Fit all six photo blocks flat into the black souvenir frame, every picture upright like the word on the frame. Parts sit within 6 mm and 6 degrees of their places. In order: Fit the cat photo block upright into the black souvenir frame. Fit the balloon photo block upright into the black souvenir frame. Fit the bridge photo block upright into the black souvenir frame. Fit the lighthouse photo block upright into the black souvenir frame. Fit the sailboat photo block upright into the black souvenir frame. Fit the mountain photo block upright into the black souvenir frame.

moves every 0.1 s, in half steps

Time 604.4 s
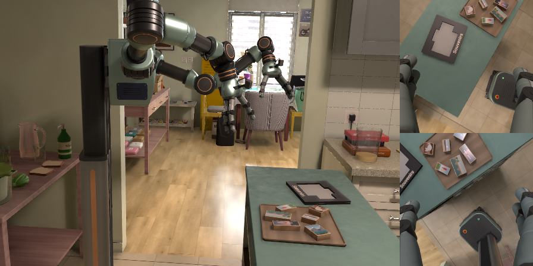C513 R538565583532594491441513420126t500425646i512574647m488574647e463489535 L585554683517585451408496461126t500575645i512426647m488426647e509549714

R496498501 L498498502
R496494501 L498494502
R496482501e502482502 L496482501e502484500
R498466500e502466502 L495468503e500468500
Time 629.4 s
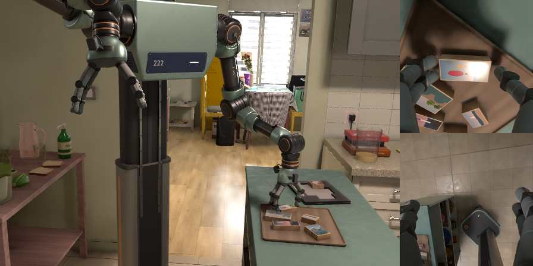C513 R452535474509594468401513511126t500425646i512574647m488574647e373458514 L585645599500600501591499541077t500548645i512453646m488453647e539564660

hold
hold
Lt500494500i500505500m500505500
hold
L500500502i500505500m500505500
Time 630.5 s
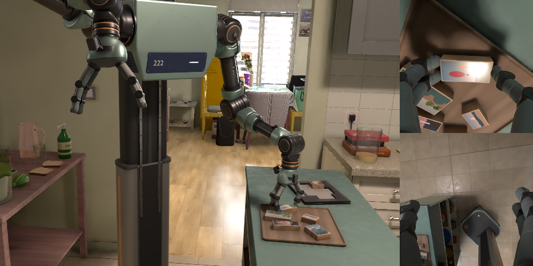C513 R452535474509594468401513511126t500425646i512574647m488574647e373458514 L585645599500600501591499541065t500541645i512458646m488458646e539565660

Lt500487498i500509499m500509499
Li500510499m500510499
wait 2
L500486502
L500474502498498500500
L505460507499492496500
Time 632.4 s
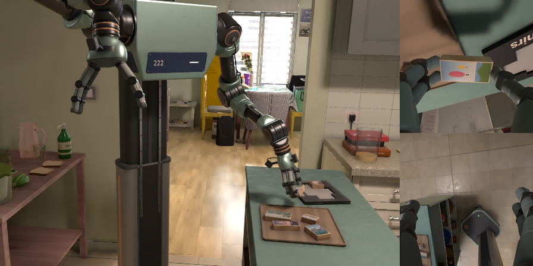C513 R452535474508594468401513511126t500425646i512574647m488574647e373457514 L597633612541591495543486589065t500541645i512458646m488458646e536554681

L518490524481468480500
L518490526481470480500
L518490526479470480500
L518492526479472482500
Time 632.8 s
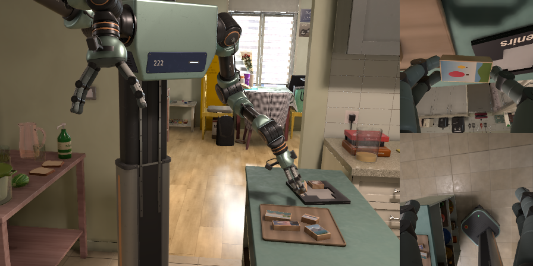C513 R452535474509594468401513511126t500425646i512574647m488574647e373457514 L601631616554584493521495598065t500541645i512458646m488458646e534551685

L516492525479472482500
L518490524477474482500
L518492524475474481500
L520492526475472483500
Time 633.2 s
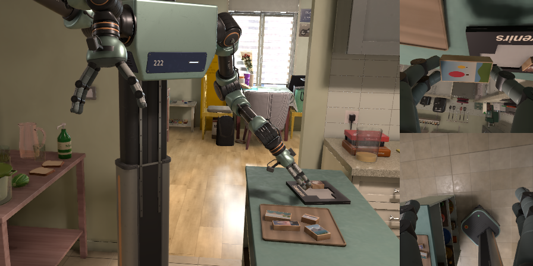C513 R452535474509594468401513511126t500425646i512574647m488574647e373457514 L605629621566575491503510599065t500541645i512458646m488458646e533549688

L519494528476472487500
L522494526475470491500
L524498527476468496500
L525500529478466500500
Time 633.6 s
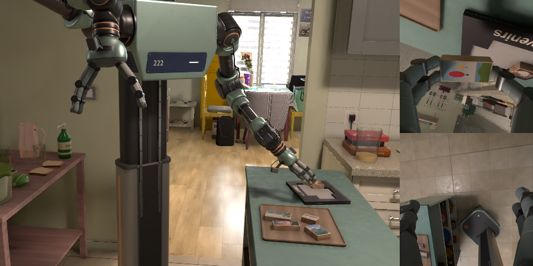C513 R452535474509594468401513511126t500425646i512574647m488574647e373457514 L609628626571570494483526595065t500541645i512458646m488458646e534547690

L525500529477468504500
L526500527478470510500
L524504527478472518500
L522506524478474522500
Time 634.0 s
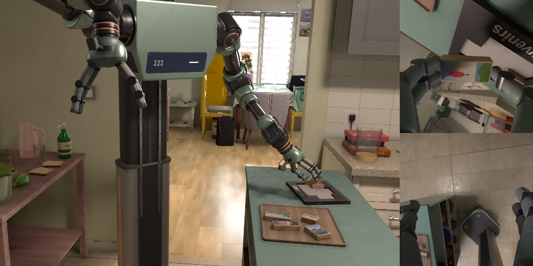C513 R452535474509594468401513511126t500425646i512574647m488574647e373457514 L614629632566575497461538584065t500541645i512458646m488458646e542543692

L520506524480474523500
L520504524482474523500
L522504524482474523500
L522504524482472521500
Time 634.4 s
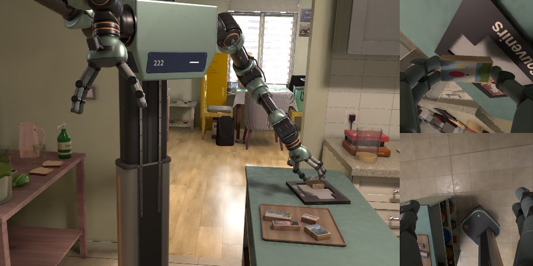C513 R452535474509594468401513511126t500425646i512574647m488574647e373458514 L619631637553584497440540569065t500541645i512459646m488458646e555534694

L520506522484472521500
L520506522485472524500
L522504522486470522500
L522504524486470522500
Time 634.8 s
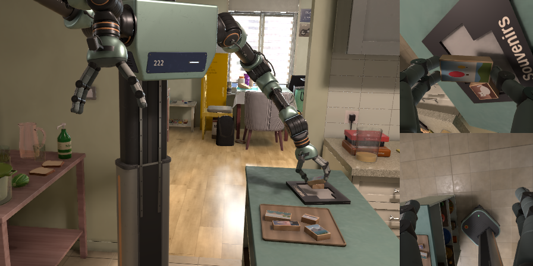C513 R452535474509594468401513511126t500425646i512574647m488574647e373458514 L623632641540591498421536550065t500541645i512459646m488458646e564528692

L520506524488470522500
L520506524490468523500
L520506522492468523500
L520504522492468523500
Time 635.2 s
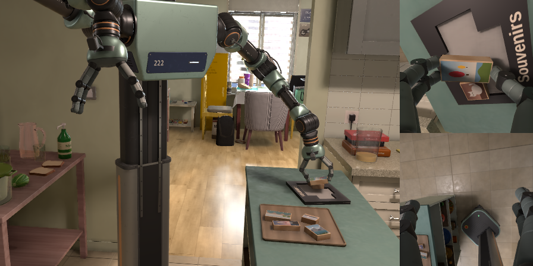C513 R452534474508594468401513511126t500425646i512574647m488574647e373457514 L627634646526597498408525529065t500541645i512459646m488458646e569525690

L520504524492468523500
L522506526494468521500
L520506524496468522500
L520508524498466522500
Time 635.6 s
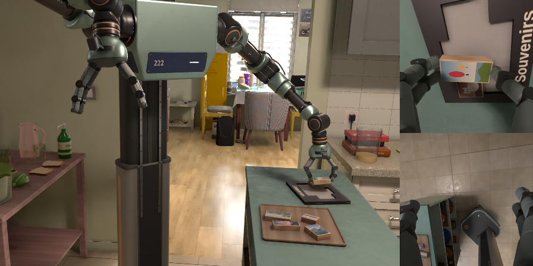C513 R452534474508594468401513511126t500425646i512574647m488574647e373457514 L631635650510599498401510506065t500541645i512459646m488458646e572528686

L520508522498468520500
L515512517499476514500
L508514512500484510500
L501510506
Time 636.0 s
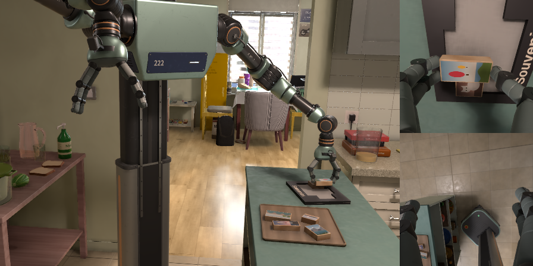C513 R452534474508594468401513511126t500425646i512574647m488574647e373457514 L634638653500600499401500490065t500541645i512458646m488458646e573535680

hold
hold
hold
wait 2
L498498500
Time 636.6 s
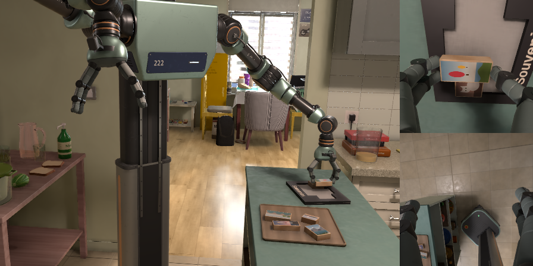C513 R452534474509594468401513511126t500425646i512574647m488574647e373458514 L634639653501600499400500490065t500541645i512458646m488458646e573536679

hold
hold
hold
hold
L498502502500498500500
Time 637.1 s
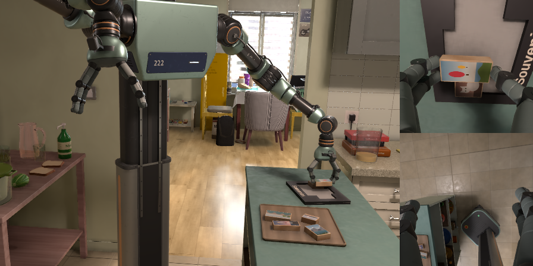C513 R452534474508594468401513511126t500425646i512574647m488574647e373458514 L634639653501600499400500490065t500541645i512458646m488458646e573536679

L498506502
L498510500
L498510500
L498512500
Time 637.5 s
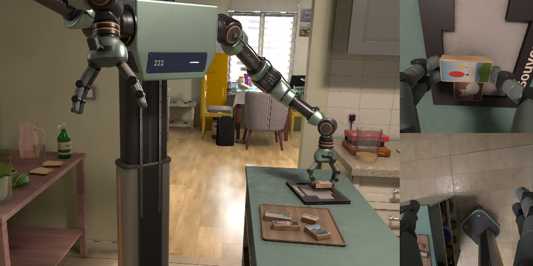C513 R452534474508594468401513511126t500425646i512574647m488574647e373458514 L634641653500600499401500489065t500541645i512458646m488458646e572538677

L498510502
L500508502
L498508502
L498508502
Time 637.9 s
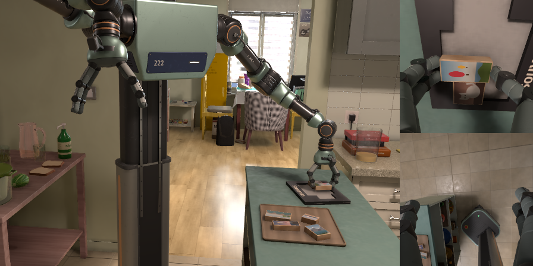C513 R452534474508594468401513511126t500425646i512574647m488574647e373458514 L634643653500600499401500489065t500541645i512458646m488458646e572540676

L498510502
L501508504500500500500
L501506506
L501504506
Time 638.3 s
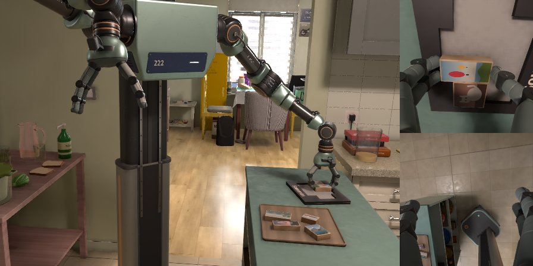C513 R452534474508594468401513511126t500425646i512574647m488574647e373458514 L634645654500600499401500489065t500541645i512459646m488459646e572541674

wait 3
Lt500491499i500507500m500507500
Lt500497500i500502500m500502500
Lt500501500i500499500m500499500
Lt500502500i500498500m500498500
Lt500503500i500497500m500497500
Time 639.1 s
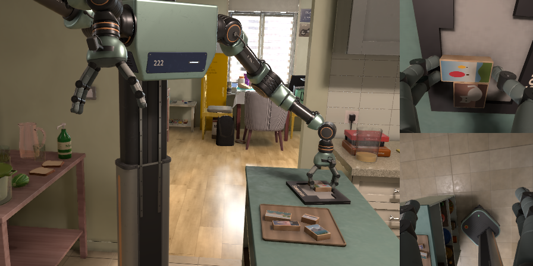C513 R452535474509594468401513511126t500425646i512574647m488574647e373457514 L634645654500600499401500489069t500543645i512457646m488457646e572541673

Lt500504500i500495500m500495500
Lt500505500i500494500m500494500
Li500494500m500494500
Lt500502500i500495500m500495500
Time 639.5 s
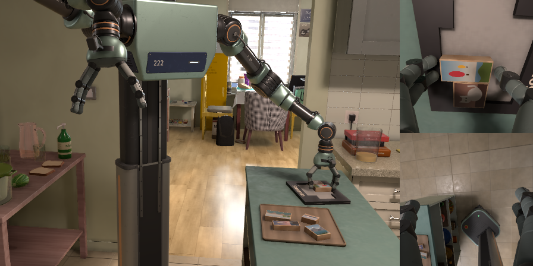C513 R452535474509594468401513511126t500425646i512574647m488574647e373457514 L634645654501600499401500489078t500548645i512452646m488453646e572541673

hold
L498498502m500497500
L500488502m500498501
L500476502i500500501m500499501
L500464502i500503500m500502500
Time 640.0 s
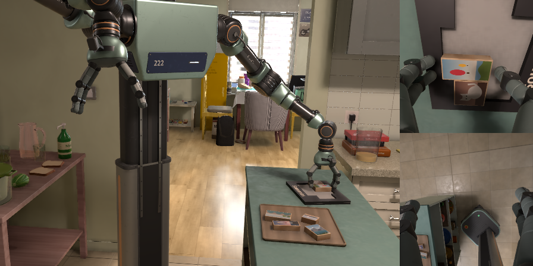C513 R452535474508594468401513511126t500425646i512574647m488574647e373458514 L634643654500600499401500489081t500548645i512450647m488449647e572540675

L498462502m500503500
L498474502m500503500
hold
hold
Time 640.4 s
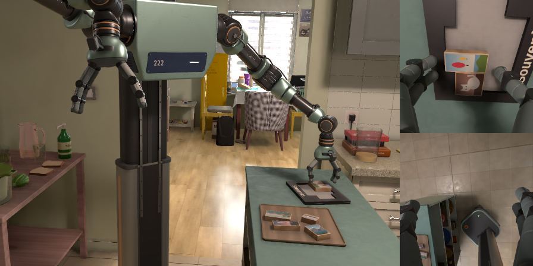C513 R452534474509594468401513511126t500425646i512574647m488574647e373458514 L634638654500600499401500489079t500548645i512452646m488452647e573535679

hold
hold
L493494495501508496500t500505500i500495500m500495500
L486492489499518492500t500514500i500487500m500487500
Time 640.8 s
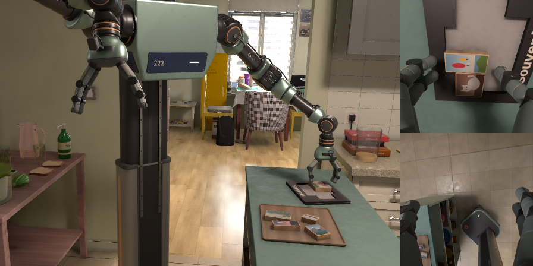C513 R452535474508594468401513511126t500425646i512574647m488574647e373458514 L634638654501600499400501491080t500549645i512452646m488452647e573535680

L479488482499528486500t500515500i500483500m500483500
L478488478499532484500t500511500
L476486475501536482500t500507500
L476486475501536482500i500498500
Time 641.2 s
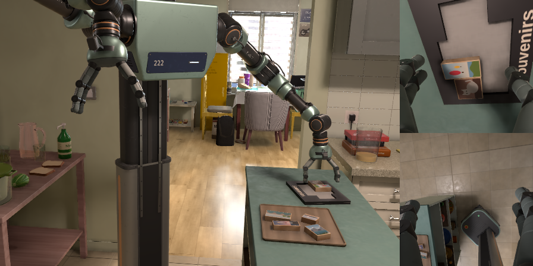C513 R452534474508594468401513511126t500425646i512574647m488574647e373458514 L630636649512599498402512513111t500564646i512436647m488436647e571529686

L474486475502536480500
L474486475504536480500
L474486475506534481500
L476486475506534481500
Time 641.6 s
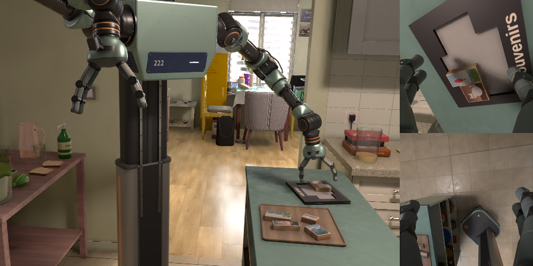C513 R452535474508594468401513511126t500425646i512574647m488574647e373457514 L626633644524597496410524537114t500566646i512435647m488435647e570524690

L474488475508534481500
L476488477509534481500
L474486477510534479500
L476486475510534479500
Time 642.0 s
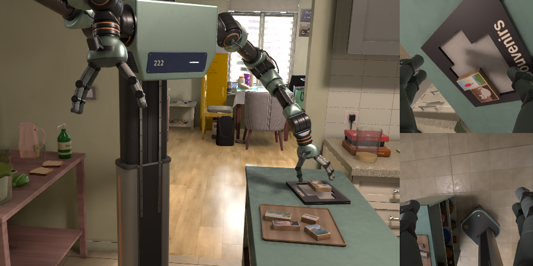C513 R452535474508594468401513511126t500425646i512574647m488574647e373457514 L621631639537593495426532559114t500566646i512435647m488435647e567524692

L476486475512532480500
L476488477514532480500
L476488477514532478500
L474488475514532478500
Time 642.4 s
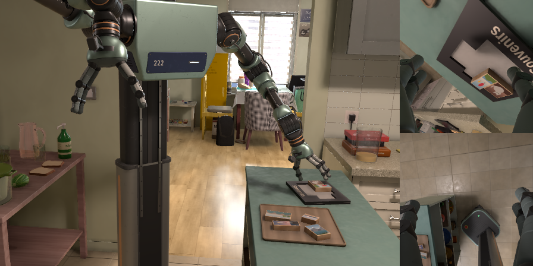C513 R452535474508594468401513511126t500425646i512574647m488574647e373457514 L617629633548587493447535577114t500566646i512435647m488435647e561529694

L474486475516530479500
L476488475518530479500
L478488476518530479500
L476488475518528479500
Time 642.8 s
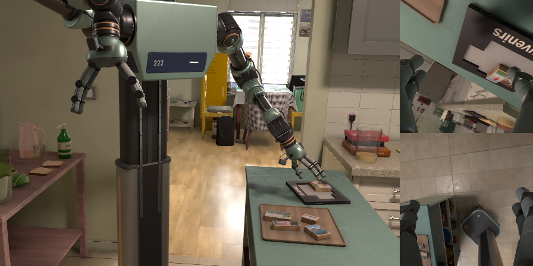C513 R452535474508594468401513511126t500425646i512574647m488574647e373457514 L612626628559580492470531590114t500566646i512435647m488435647e550537694

L476488477520528479500
L476488475520528479500
L476490475522528482500
L474492473521530486500
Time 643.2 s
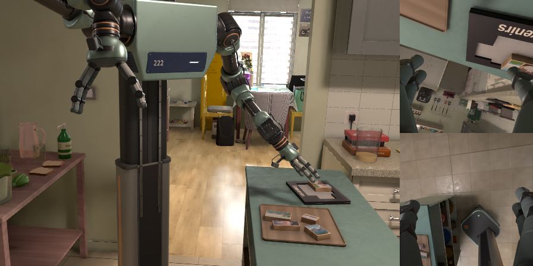C513 R452535474508594468401513511126t500425646i512574647m488574647e373457514 L608624623568573490493520598114t500566646i512435647m488435647e538544692

L475496471520532489500
L475498471521534494500
L474500473521534496500
L474500473521534498500
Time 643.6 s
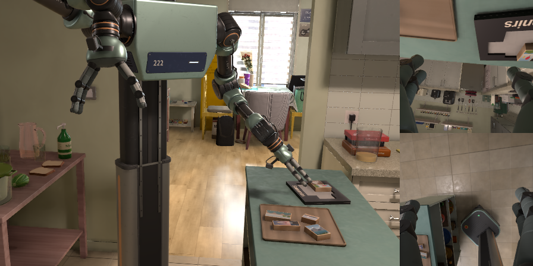C513 R452535474508594468401513511126t500425646i512574647m488574647e373457514 L603623617569571485516505599114t500566646i512435647m488435647e530548689

L474502473522532502500
L476504473526530505500
L478506474527530509500
L480508474526530511500
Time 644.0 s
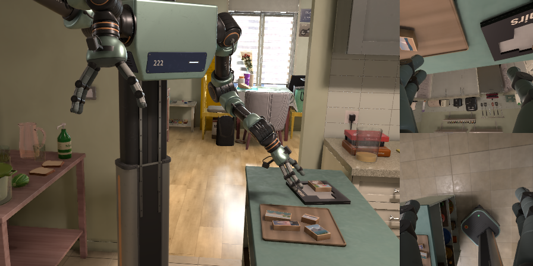C513 R451535474509594468401513511126t500425646i512574647m488574647e373457514 L598624611563575483537489592114t500566646i512435647m488435647e526551686

L480510474526530513500
L480510476526528513500
L480510476524530513500
L480508476524532513500
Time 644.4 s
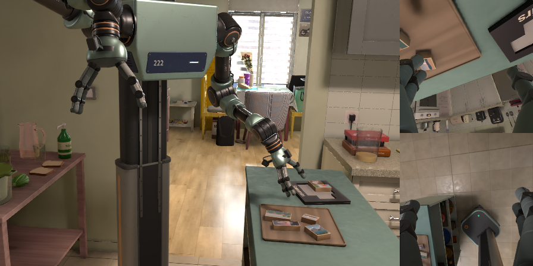C513 R452535474509594468401513511126t500425646i512574647m488574647e373457514 L594626605553583486557477579114t500566646i512435647m488435647e526555681

L478510476524532513500
L480510476522530512500
L480510476520532514500
L480510476520534514500
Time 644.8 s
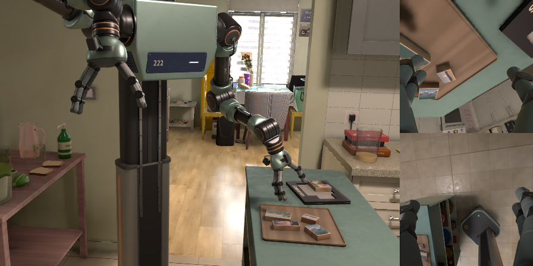C513 R452535474509594468401513511126t500425646i512574647m488574647e373457514 L589629600543590489575472560114t500566646i512435647m488435647e525560674

L480510474518534513500
L480508474518534513500
L480508476518534515500
L480510476516534515500
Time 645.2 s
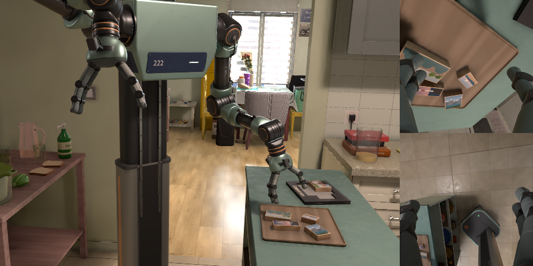C513 R452535474509594468401513511126t500425646i512574647m488574647e373457514 L585631595531595492589474537114t500566646i512435647m488435647e525564666

L480510476514534515500
L480510476514536515500
L480508476513536517500
L480510476511534516500
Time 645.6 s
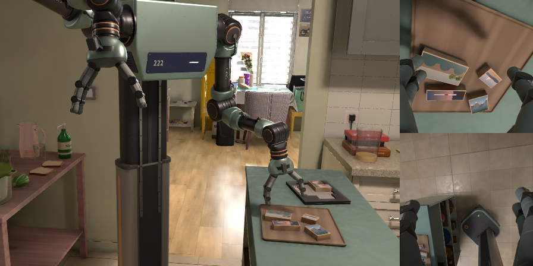C513 R452535474509594468401513511126t500425646i512574647m488574647e373457514 L581633589519598495598482511114t500566646i512435647m488435647e526567658

L480510476509536516500
L480510476509536516500
L480510476507536518500
L482512478507534518500
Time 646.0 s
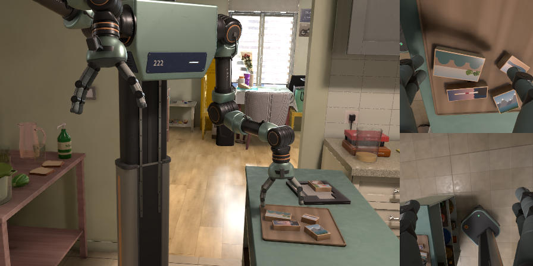C513 R452535474509594468401513511126t500425646i512574647m488574647e373458514 L576636584507600498599493485114t500566646i512435647m488435647e527569650

L485516483504526513500
L492516490503518507500
L494510497
L498504502500502502500
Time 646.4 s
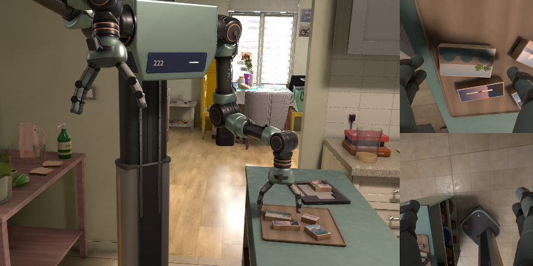C513 R452535474509594468401513511126t500425646i512574647m488574647e373458514 L574639581500600500596500471114t500566646i512435647m488435647e528570645

hold
hold
hold
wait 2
L502500502
